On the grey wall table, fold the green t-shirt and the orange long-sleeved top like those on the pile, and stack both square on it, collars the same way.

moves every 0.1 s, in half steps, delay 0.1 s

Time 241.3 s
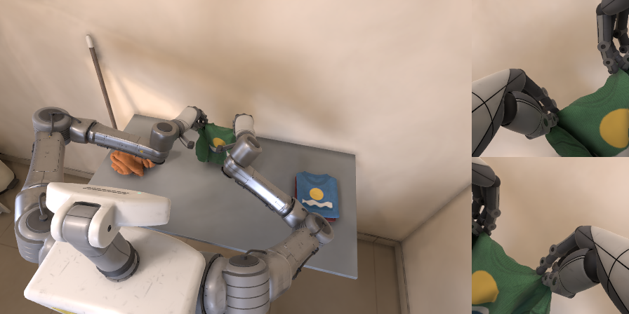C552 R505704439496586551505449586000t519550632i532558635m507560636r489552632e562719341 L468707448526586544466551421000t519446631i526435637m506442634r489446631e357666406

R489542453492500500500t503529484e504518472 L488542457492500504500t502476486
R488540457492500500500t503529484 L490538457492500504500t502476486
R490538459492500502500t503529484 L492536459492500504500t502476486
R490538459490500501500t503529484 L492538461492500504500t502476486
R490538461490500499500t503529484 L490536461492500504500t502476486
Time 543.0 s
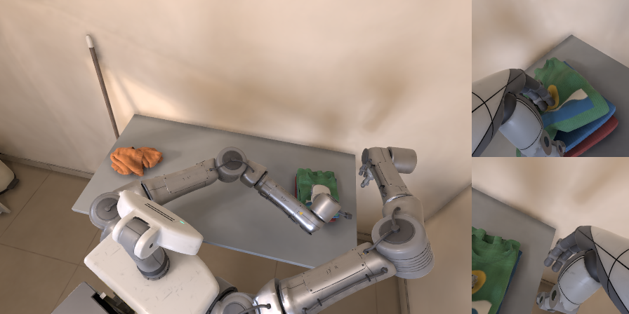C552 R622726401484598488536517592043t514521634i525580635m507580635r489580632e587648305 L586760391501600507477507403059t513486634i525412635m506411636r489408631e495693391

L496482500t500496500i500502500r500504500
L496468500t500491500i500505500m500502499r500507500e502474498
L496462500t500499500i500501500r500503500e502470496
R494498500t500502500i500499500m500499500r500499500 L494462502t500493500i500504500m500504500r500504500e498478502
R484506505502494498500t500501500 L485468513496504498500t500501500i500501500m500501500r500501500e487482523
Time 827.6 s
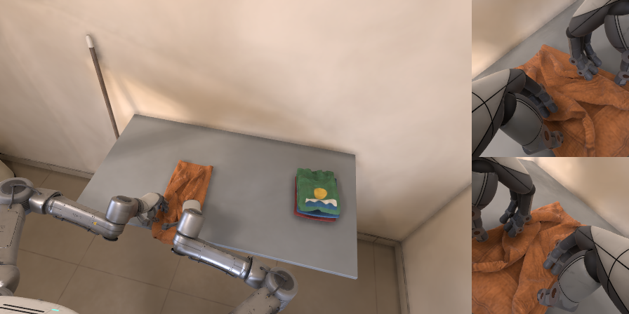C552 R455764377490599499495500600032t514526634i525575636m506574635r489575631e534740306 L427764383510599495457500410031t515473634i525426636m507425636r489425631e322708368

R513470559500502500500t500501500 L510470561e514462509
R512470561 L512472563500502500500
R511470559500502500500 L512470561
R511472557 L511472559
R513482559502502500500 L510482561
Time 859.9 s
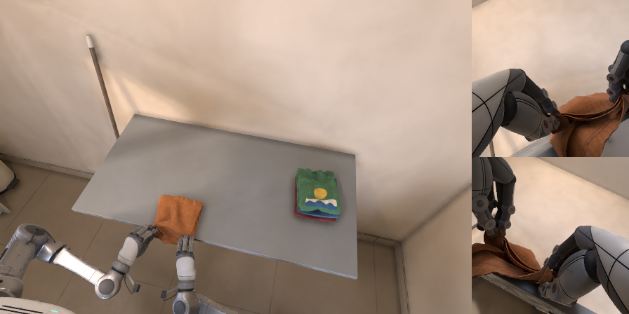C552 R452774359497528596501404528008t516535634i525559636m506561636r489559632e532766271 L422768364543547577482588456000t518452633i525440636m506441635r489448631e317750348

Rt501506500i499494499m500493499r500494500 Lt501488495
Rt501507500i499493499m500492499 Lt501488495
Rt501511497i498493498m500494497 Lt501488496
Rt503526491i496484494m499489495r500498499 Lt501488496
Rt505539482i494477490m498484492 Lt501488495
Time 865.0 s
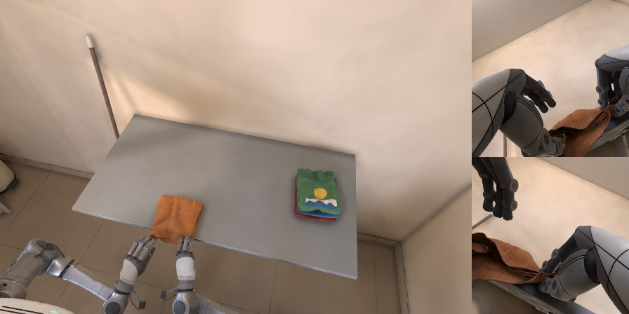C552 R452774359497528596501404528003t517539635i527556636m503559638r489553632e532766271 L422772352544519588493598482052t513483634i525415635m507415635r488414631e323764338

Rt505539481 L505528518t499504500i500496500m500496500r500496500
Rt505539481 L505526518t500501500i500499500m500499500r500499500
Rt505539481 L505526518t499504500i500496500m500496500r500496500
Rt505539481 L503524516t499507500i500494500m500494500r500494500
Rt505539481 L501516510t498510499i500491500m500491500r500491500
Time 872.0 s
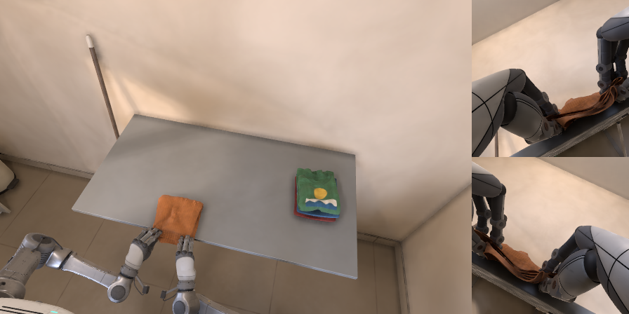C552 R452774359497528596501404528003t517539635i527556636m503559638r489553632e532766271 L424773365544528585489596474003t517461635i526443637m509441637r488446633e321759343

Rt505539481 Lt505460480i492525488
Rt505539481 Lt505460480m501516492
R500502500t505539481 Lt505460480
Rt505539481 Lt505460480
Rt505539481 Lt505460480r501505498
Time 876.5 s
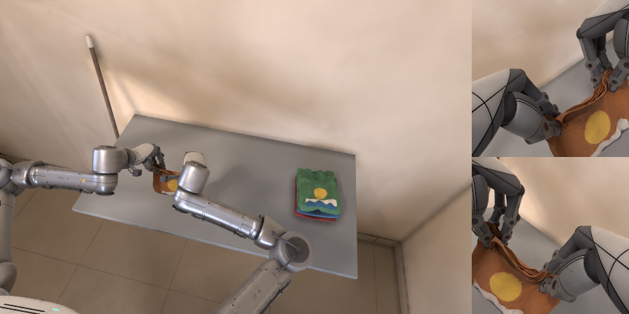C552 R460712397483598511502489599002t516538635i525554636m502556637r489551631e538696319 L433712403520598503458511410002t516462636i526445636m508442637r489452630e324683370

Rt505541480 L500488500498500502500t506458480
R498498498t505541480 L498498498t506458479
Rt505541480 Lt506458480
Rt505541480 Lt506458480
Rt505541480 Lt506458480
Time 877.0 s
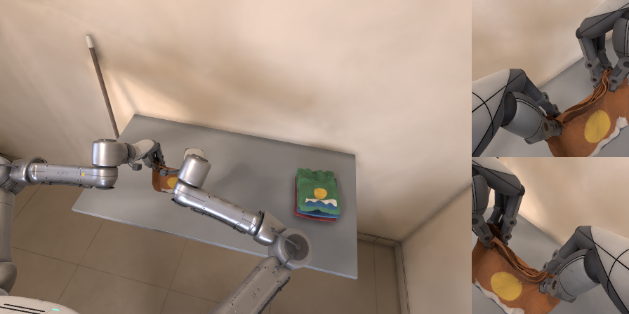C552 R460711398483598510502490600002t516538635i525554636m502556637r489551631e538695319 L433711404519598501458510410002t516462636i526444636m501444637r489454629e324682370

Rt505541480 Lt506458480
R500498498t505541480 Lt506458480
Rt505541480 Lt506458480 B504499497
Rt505541480 Lt506458480 B511497492
Rt505541480 Lt506458480 B520494486
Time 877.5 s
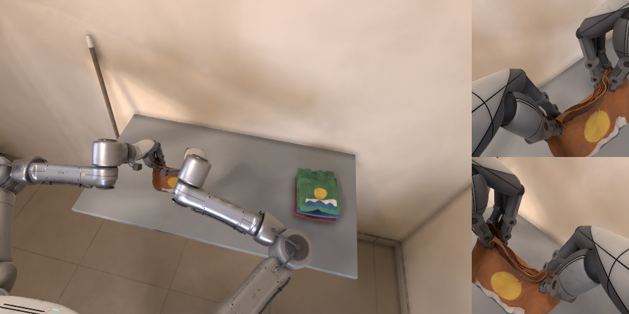C552 R462710398483598510503490599002t516538635i525554636m502556637r489551631e540695320 L435710405520598502457510410002t516462636i526444636m501444637r489454629e327682373

Rt505541480 Lt506458480 B528491480
Rt505541480 Lt506458479 B535489475
Rt505541480 Lt506458479 B541487470
Rt505541480 Lt506458480 B545486467
Rt505541480 Lt506458480 B548485464
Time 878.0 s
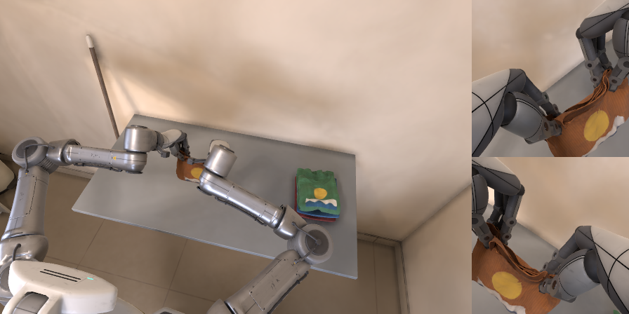C552 R484711409484598511511490599002t516538635i525554636m502556637r489551631e552695323 L457711417520598500450510414002t516462636i526444636m501444637r489454629e344682390

Rt505541480 Lt506458480 B550484463
Rt505541480 Lt506458479 B550484463
Rt505540480 Lt506458479 B549484464
Rt505540480 Lt506458480 B546485467
Rt505540480 Lt506458480 B542486470
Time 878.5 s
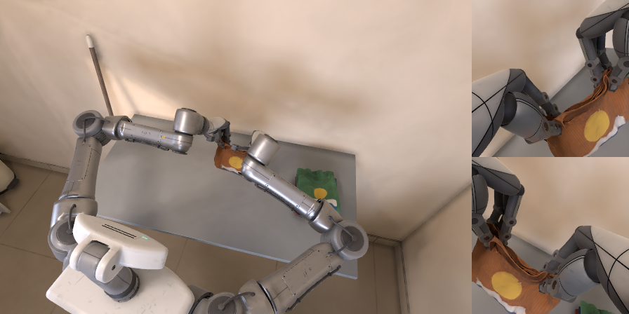C552 R520711420485598513524490597002t516538635i525554636m502556637r489551631e576695325 L495711432519598497439510421002t516462636i526444636m501444637r489454629e378682420

Rt505540480 Lt506458480 B536489474
Rt505540480 Lt506458479 B529491478
Rt505540480 Lt506458479 B521494484
Rt505540480 Lt506458479 B513496490
Rt505540480 Lt506458480
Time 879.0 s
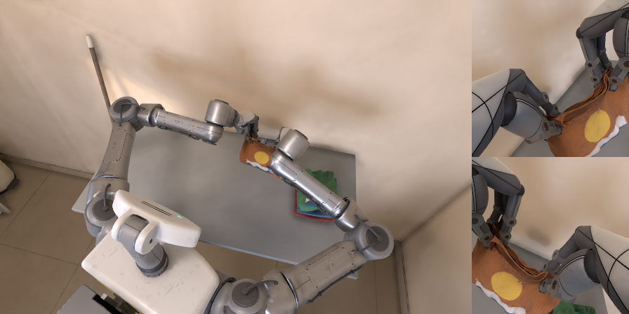C552 R543711424486598515531490594002t516538635i525555636m502556637r489551631e593695325 L519711438519598496433509426001t516462636i526444636m501444637r489454629e404682438

Rt505540480 Lt506459480
Rt505540480 Lt506459480
Rt505540480 Lt506458479
Rt505540480 Lt506458480
Rt505540480 Lt506458480
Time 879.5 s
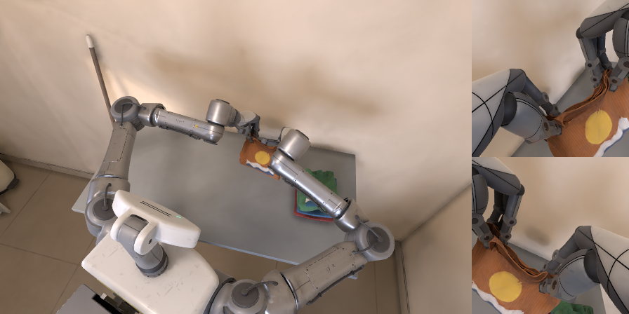C552 R543710424487598515532490594002t516538635i525555636m502556637r489551631e594695325 L519710438519598496433510427001t516462636i526444636m501444637r489454629e406682439

Rt505540480 Lt506458480
Rt505540480 Lt506458479
Rt505540480 Lt506459479
Rt505540480 Lt506459479
Rt505540480 Lt506458480
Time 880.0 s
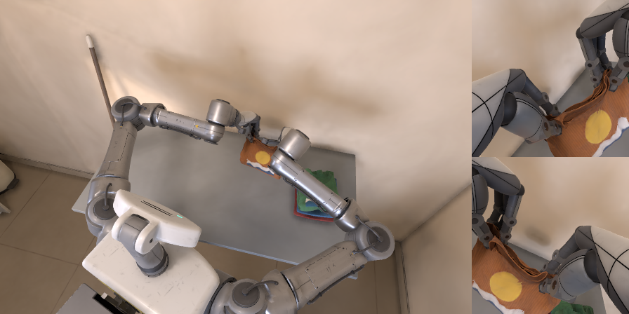C552 R543711424487598515532490594002t516538635i525555636m502556637r489551631e594695325 L519711438519598496433510427001t516462635i526444636m501444637r489454629e406682439

Rt505540480 Lt506459480
Rt505540480 Lt506459480
Rt505540480 Lt506459480
Rt505540480 Lt506459480
Rt505540480 Lt506459480
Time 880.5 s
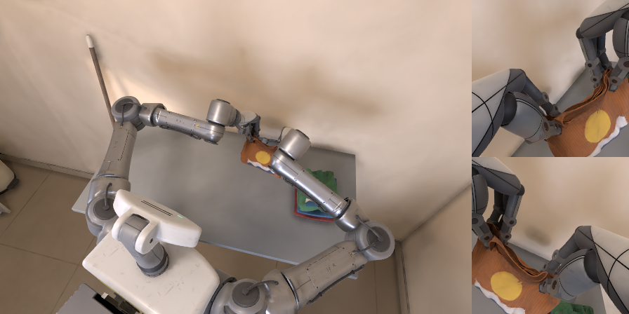C552 R543711424487598515532490594002t516538635i525555636m502556637r489551631e594695325 L519711438519598496433510427001t516462635i526444636m501444637r489454629e406682439

Rt505540480 Lt506459480
Rt505540480 Lt506459480
Rt505540480 Lt506459480
Rt505540480 Lt506459480
Rt505540480 Lt506459480
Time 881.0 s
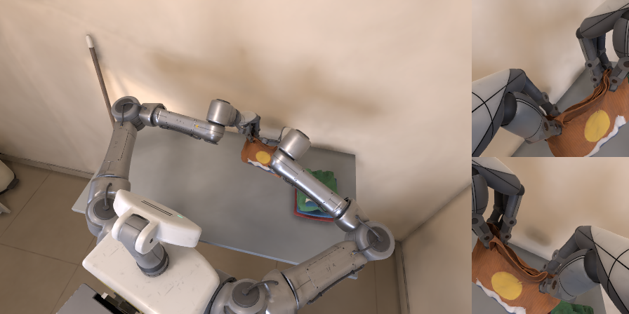C552 R543711424487598515532490594002t516538635i525555636m502556637r489551631e594695325 L519711438519598496433510427001t516462635i526444636m501444637r489454629e406682439

Rt505540480 Lt506459480
Rt505540480 Lt506459480
Rt505540480 Lt506459480
Rt505540480 Lt506459480
Rt505540480 Lt506459480
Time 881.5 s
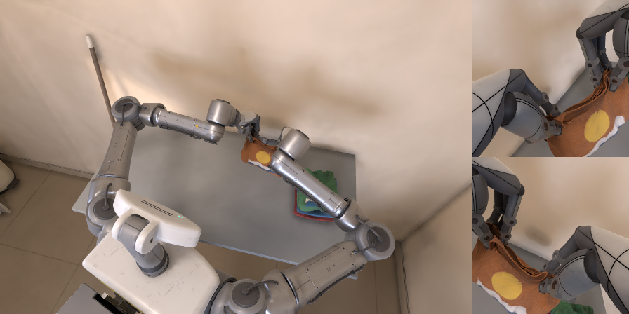C552 R543711424487598515532490594002t516538635i525555636m502556637r489551631e594695325 L519711438519598496433510427001t516462635i526444636m501444637r489454629e406682439

Rt505540480 Lt506459480
Rt505540480 Lt506459480
Rt505540480 Lt506459480
Rt505540480 Lt506459480
Rt505540480 Lt506459480
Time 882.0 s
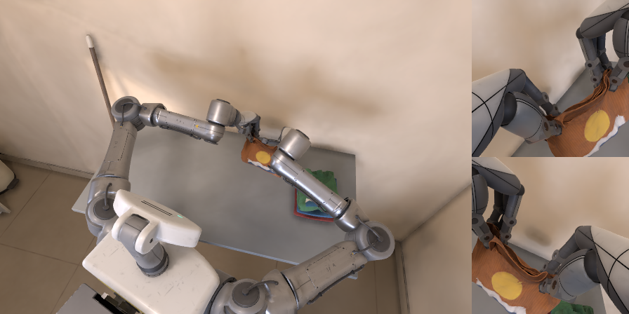C552 R543711424487598515532490594002t516538635i525555636m502556637r489551631e594695325 L519711438519598496433510427001t516462635i526444636m501444637r489454629e406682439

Rt505540480 Lt506459480
Rt505540480 Lt506459480
Rt505540480 Lt506459480
Rt505540480 Lt506459480
Rt505540480 Lt506459480
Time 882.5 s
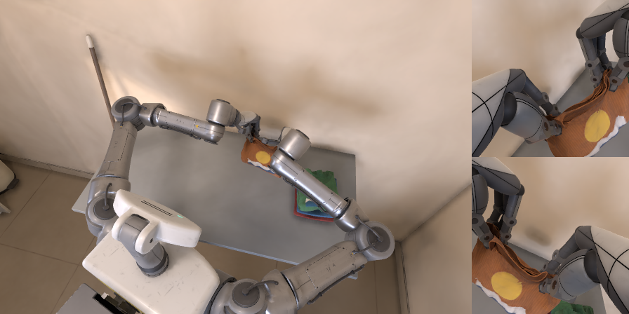C552 R543711424487598515532490594002t516538635i525555636m502556637r489551631e594695325 L519711438519598496433510427001t516462635i526444636m501444637r489454629e406682439

Rt505540480 Lt506459480
Rt505540480 Lt506459480
Rt505540480 Lt506459480
Rt505540480 Lt506459480
Rt505540480 Lt506459480
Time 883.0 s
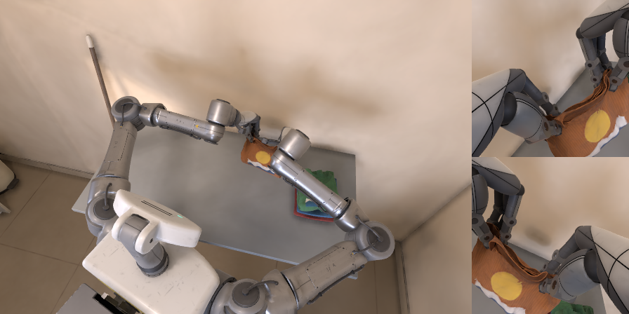C552 R543711424487598515532490594002t516538635i525555636m502556637r489551631e594695325 L519711438519598496433510427001t516462635i526444636m501444637r489454629e406682439

R511496491500498500500t505540480 L509498488500498500500t506459480
R525496479500494500500t505540480 L523496475500494500500t506459480
R536496472498494500500t505540480 L534494464500492500500t506459480
R540494470498494500500t505540480 L538494460500492502500t506459480
R538494472498492500500t505540480 L536494464498492502500t506459480
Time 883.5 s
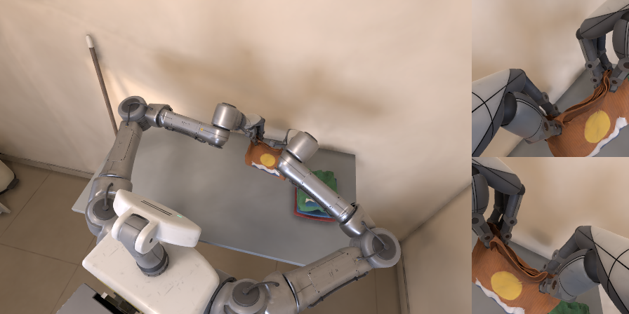C552 R549710420486598513528491595002t516538635i525554636m502556637r489551631e596695320 L524710433519598496436510424001t516462635i526444636m501444637r489454629e412682439

R538494472498492500500t505540480 L534494466498492500500t506459480
R538494472500492500500t505540480 L532496466500492500500t506459480
R536494474500492500500t505540480 L532494466500492500500t506459480
R536496472498492502500t505540480 L532494464498492500500t506459480
R538494472498494502500t505540480 L534496464498492500500t506459480e549486487
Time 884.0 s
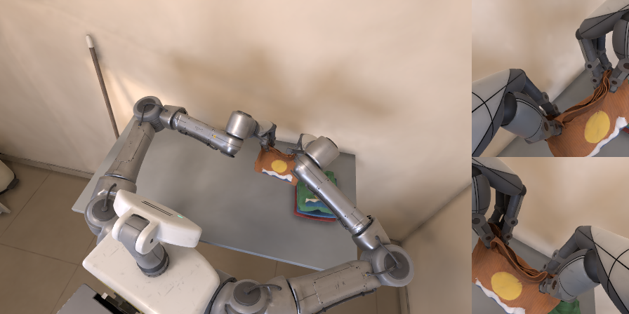C552 R559709413485598512521491597002t516538635i525554636m502556637r489551631e600694309 L534709425519598496442508419001t516462636i526444636m501444637r489454629e425680437

R538494474498494500500t505540480 L534496464500492500500t506458480e551488485
R536494474498492500500t505540480 L532494466500492500500t506458480
R534494474498492500500t505540480 L532494466498492500500t506459480
R536494474498492500500t505540480 L532494466498492500500t506458480
R536496474498494500500t505540480 L532494466500492502500t506458480
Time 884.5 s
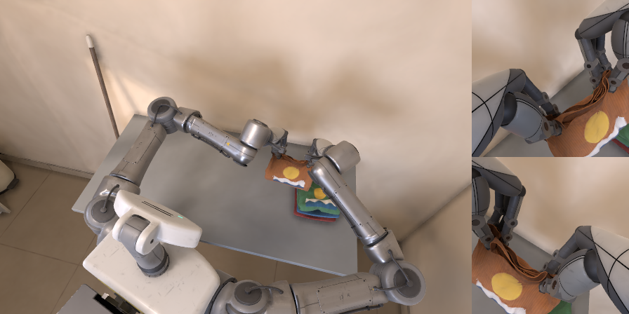C552 R570708406484598509514493599002t516538635i525554636m502556637r489551631e602693299 L544709416519598497448507415002t516462636i526444636m501444637r489454629e439677433

R536494472498494500500t505540480 L532494466500492500500t506458480
R536492472498492498500t505540480 L532494466498492500500t506458480
R534494474500492498500t505540480 L532494466498492500500t506458479
R534494474500492500500t505540480 L532494466500492500500t506458479
R536494474498492500500t505540480 L532494466500492500500t506458479e546488471
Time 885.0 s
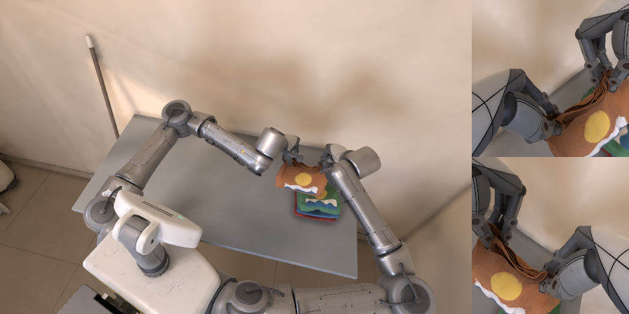C552 R580708400483598507508494600002t516538635i525554636m502556637r489551631e603691290 L553708407518598497454506411001t516462636i526444636m501444637r489454629e452676427

R536494474498492500500t505540480 L532494466500490500500t506459480
R534496474498492500500t505540480e499488476 L532496466498490500500t506459480
R536494474498492500500t505540480e499488478 L532496466498492500500t506459480
R536492474498494500500t505540480e499494482 L530494466500492500500t506458480
R534492474498494500500t505540480e501500488 L532492466500492500500t506458480
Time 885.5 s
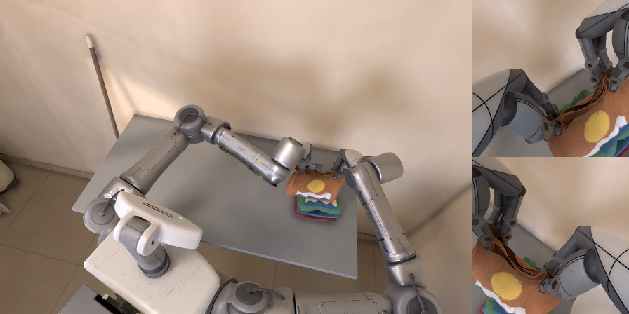C552 R590707393483598505500495600002t516538635i525554636m502556637r489551631e603688283 L563707398518598497461504408001t516462636i526444636m501444637r489454629e464673418

R536494472498492500500t505540480e501502490 L532496466498492500500t506459480
R536494474498492500500t505540480e499498488 L532494466498492500500t506459480e541482458
R534496474498492500500t505540480 L530496466500492500500t506459480e537474454
R523494481t505540480 L521492475t506459480e524474465
Rt505540480 L507494488500498498500t506459480e511488485
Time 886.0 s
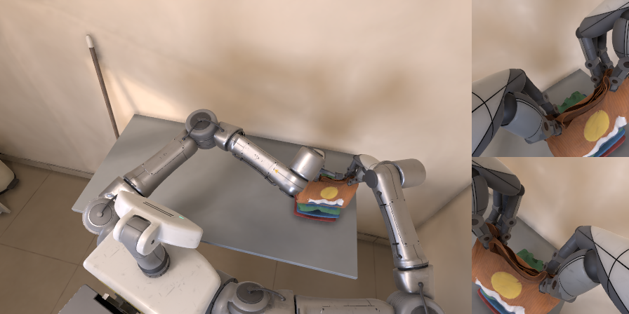C552 R600706386482598503494496600002t516538635i525554636m502556637r489551631e603687278 L572706390517599498468504405001t516462636i526444636m501444637r489454629e475669408

Rt505540481 Lt506459480
Rt505540481 Lt506459480
Rt505540480 Lt506459480
Rt505540480 Lt506459480
Rt505540480 Lt506459480
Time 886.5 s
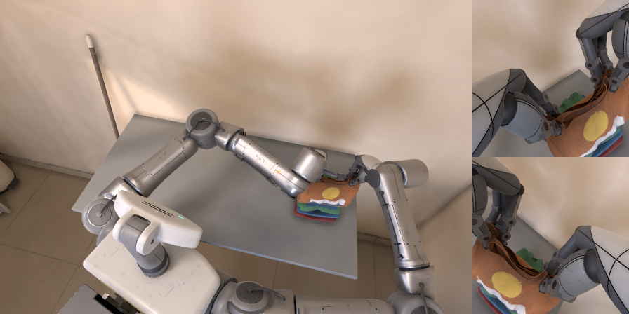C552 R601706386482598502494497600002t516538635i525554636m502556637r489551631e603687277 L573706389518598498468504405001t516462636i526444636m501444637r489454629e475667407

Rt505540480 Lt506459480
Rt505540480 Lt506459480
Rt505540480 Lt506459480
Rt505540480 L496498500t506459480
Rt505540480 Lt506459480
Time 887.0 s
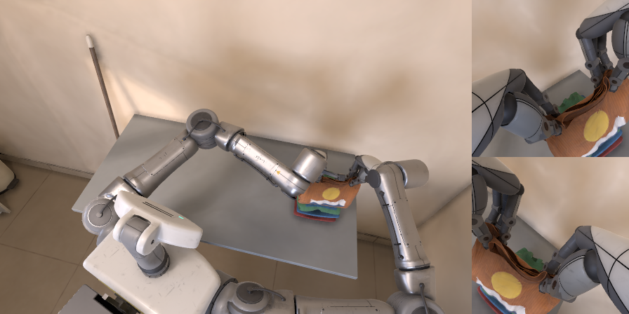C552 R601706386482598502494497600002t516538635i525554636m502556637r489551631e603687277 L573706389518598498468504405001t516462636i526444636m501444637r489454629e475667407

Rt505540480 Lt506459480
Rt505540480 Lt506459480
Rt505540480 Lt506459480
Rt505540480 Lt506459480
Rt505540480 Lt506459480
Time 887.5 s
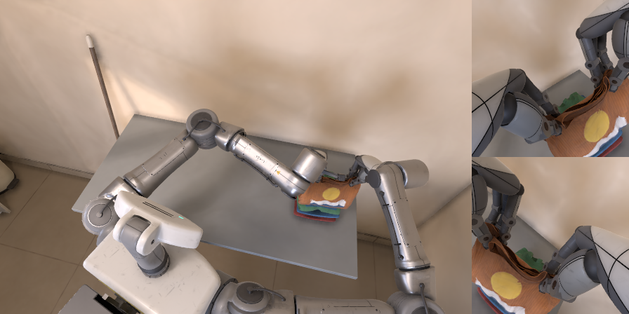C552 R601706386482598502494497600002t516538635i525554636m502556637r489551631e603687277 L573706389518598498468504405001t516462636i526444636m501444637r489454629e475667407

Rt505540480 Lt506459480
Rt505540480 Lt506459480
Rt505540480 Lt506459480
Rt505540480 Lt506459480
Rt505540480 Lt506459480
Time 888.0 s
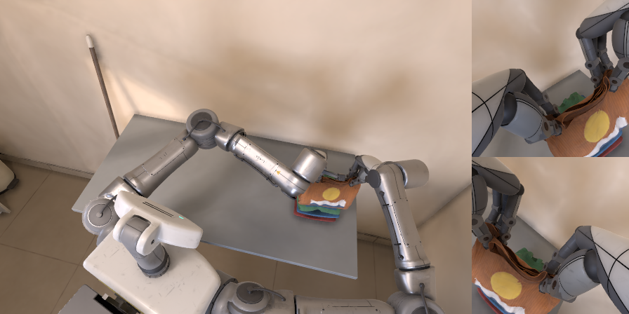C552 R601706386482598502494497600002t516538635i525554636m502556637r489551631e603687277 L573706389518598498468504405001t516462636i526444636m501444637r489454629e475667407

Rt505540480 Lt506459480
Rt505540480 Lt506459480
R498500498t505540480 L496502498t506459480
R496510494t505540480 L496510496498500502500t506459480
R496518492498498498500t505540480 L496518494496500502500t506459480
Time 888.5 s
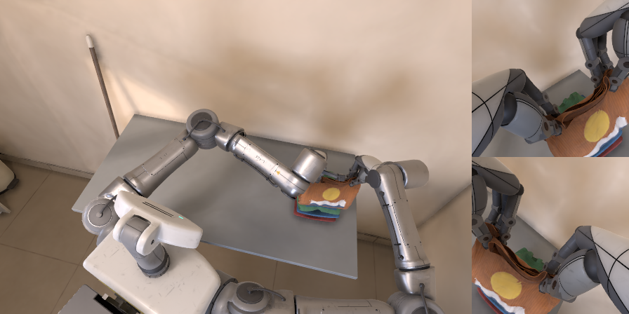C552 R601707385482598502494497600002t516538635i525554636m502556637r489551631e603687277 L573707389517598498468503405001t516462636i526444636m501444637r489454629e476667407

R496522492496500500500t505540480 L494520492t506459480
R496520492496500500500t505540480 L494522492498498500500t506459480
R494520492496500500500t505540480 L494522492496498502500t506459480
R494522492t505540480 L496522492t506459480
R496526494t505540480 L496524494t506459480
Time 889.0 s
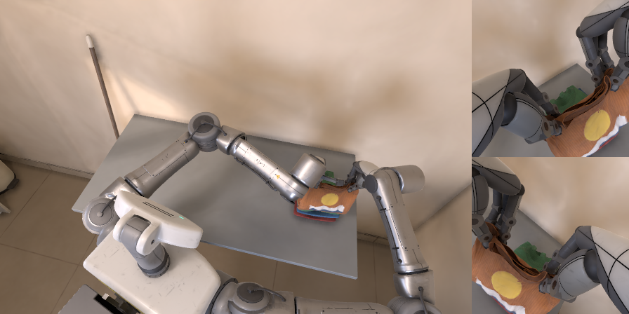C552 R600713383482598499494500600002t516538635i525554636m502556637r489551631e603688275 L572713387516599495469500405001t516462636i526444636m501444637r489454629e476671407

R496526496t505540480 L496528496t506459480
R496528496t505540480 L496528496t506459480
R496524502498500500500t505540480 L496524500498500500500t506459480
R499512514494500500500t505540480 L497514514496500500500t506459480
R500504526492500500500t505540480 L498504526492500500500t506459480
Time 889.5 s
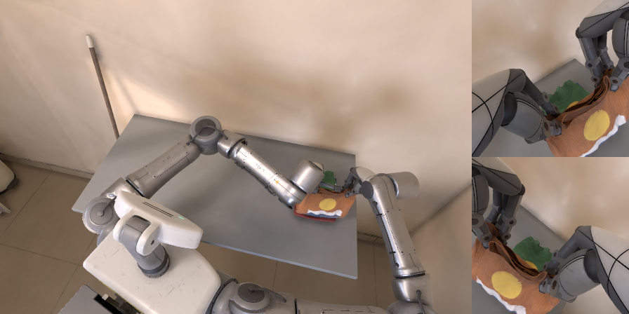C552 R601720384482598497493501600002t516538635i525554636m502556637r489551631e603692276 L572720387516598494469499405001t516462636i526444636m501444637r489454629e476676408

R500500532492500500500t505540480 L500500532490500501500t506459480e491502510
R500502530492500500500t505540480 L500502532492500502500t506459480
R500502528492500500500t505540480 L500502528492500502500t506458480
R500504526492500500500t505540480 L500504526492500502500t506458480
R500504528492500500500t505540480 L500504528492500502500t506459480
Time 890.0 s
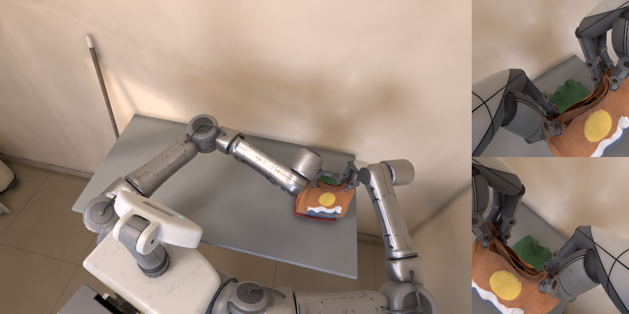C552 R602721391482598490494509599001t516538635i525554636m502556637r489550631e603693287 L573721395515598486469491405001t516462636i526444636m501444637r489454629e474677411

R500504528492500500500t505540480 L500504530492500500500t506459480
R500506530492500500500t505540480 L500504530492500500500t506458480
R500506528492500500500t505540480 L500506528492500502500t506458480
R500508526490500499500t505540480 L500508528492498502500t506458480
R500508526492500500500t505540480 L500510526490498501500t506458480
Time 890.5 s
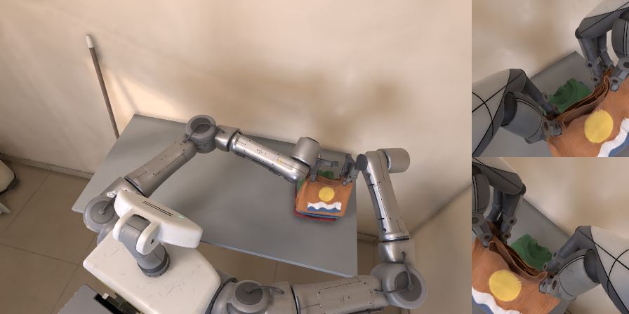C552 R602723398481597483493516599001t516538635i525554636m502556637r489550631e602694297 L574723402513597479469484406001t516462636i526444636m501444637r489454629e473679413

R500510526492500500500t505540480 L498510526490500499500t506458480
R500508526492500500500t505540480 L498510526492500500500t506458480
R498510526492500500500t505540480 L498510526492500502500t506458480
R498510526492500500500t505540480 L501510524492500502500t506458480
R501512524490502499500t505540480 L501512522492500502500t506458480
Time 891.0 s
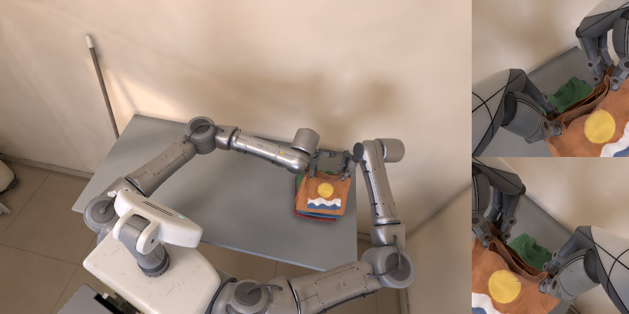C552 R603727406480595475493524597001t516538635i525554636m502556637r489550631e599694311 L575727409512595470470475408001t516462636i526444636m501444637r489454629e472683414

R501512524492502500500t505540480 L501514522492498502500t506458480
R499514522492500500500t505540480 L499514524492498502500t506458480
R499510518494500500500t505540480 L499510520494500500500t506458480
R497504510496500500500t505540480 L497504512t506458480
Rt505540480 Lt506458480
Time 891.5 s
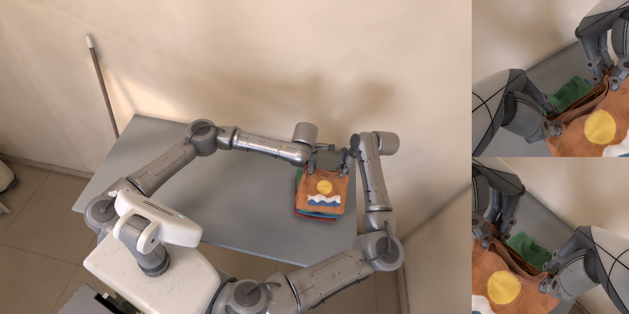C552 R604730411480593469494530595001t516538635i525554636m502556637r489550631e597695319 L576730414512593465470469410001t516462636i526444636m501444636r489454629e472686414

R496496498t505540480 Lt506458480
Rt505540480 Lt506458480
Rt505540480 Lt506458480
Rt505540480 Lt506458479
R494498500t505540480 L496496502t506458479
Rt505540480 Lt506458480
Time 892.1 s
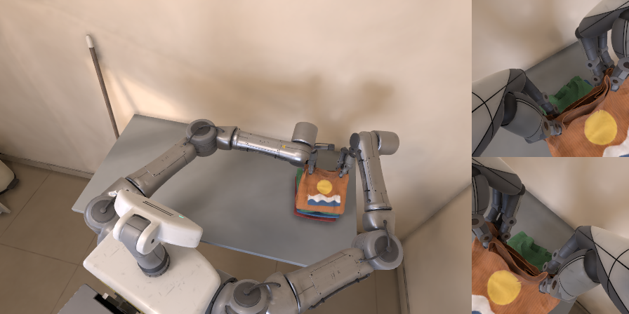C552 R604730411480593469494531595001t516538635i525554636m502556637r489550631e596695320 L576730414512593465470470410001t516462636i526444636m501444636r489454629e472686414

Rt505540480 Lt506458480
Rt505540480 Lt506458480
Rt505540480 Lt506458479
Rt505540480 Lt506458479
Rt505540480 Lt506458480
R496498502t505540480 L496498500498500500500t506458480
R498504508496500500500t505540480 L496504508496500502500t506458480
R499512516492500500500t505540480 L497512516494500502500t506458479
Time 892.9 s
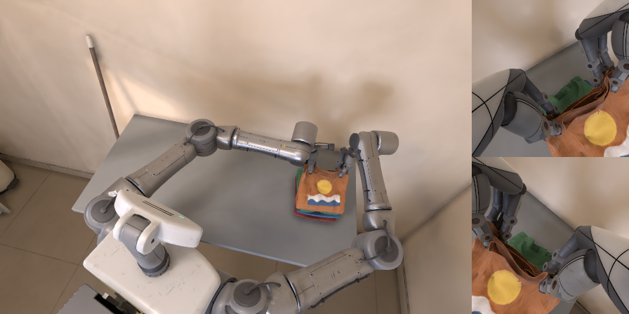C552 R604730411480593469494531595001t516538635i525554636m502556637r489550631e596695320 L576730415512593464470469410001t516462636i526444636m501444636r489454629e472686414

R499516522490500499500t505540480 L499518522492498502500t506458479
R499516522492500500500t505540480 L499518522492498502500t506458480
R499516518t505540480 L499516518494500500500t506458480
R499514514498500500500t505540480 L499516514t506458480
R497516514t505540480 L497516514t506458480
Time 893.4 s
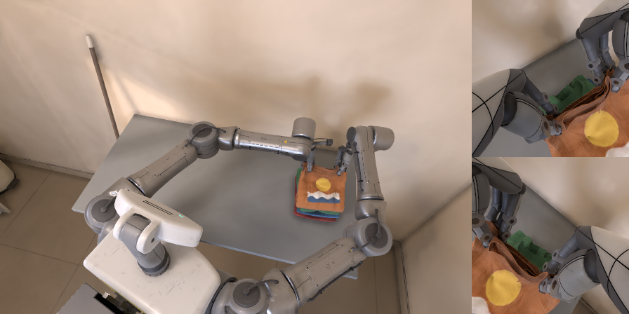C552 R604735417479590463494537593001t516538635i525554636m502556637r489550631e591695330 L577735420511590458471463412001t516462636i526444636m501444636r489454629e473689414

R497518514t505540480 L497518516500500500500t506458480
R497520514t505540480 L497520516t506458480
R499518512t505540480 L499520514t506458480e509506490
R499518512t505540480 L497518512t506458480
R497518512500500498500t505540480 L497516512t506458480
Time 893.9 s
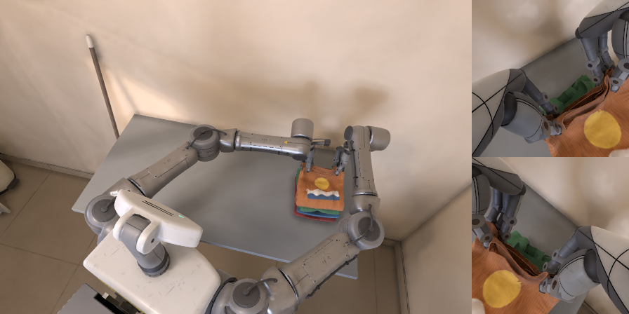C552 R605740420479590462494537593001t516538635i525554636m502556637r489550631e589697334 L577740424511590458471463412001t516462636i526444636m501444636r489454629e473691413

R497518510t505540480 L497518512t506458480
R498518508t505540480 L497518510t506458480
R498518506t505540480 L498518508t506458480
R498516506t505540480 L498516504t506458479
R496510504t505540480 L496510502t506458479
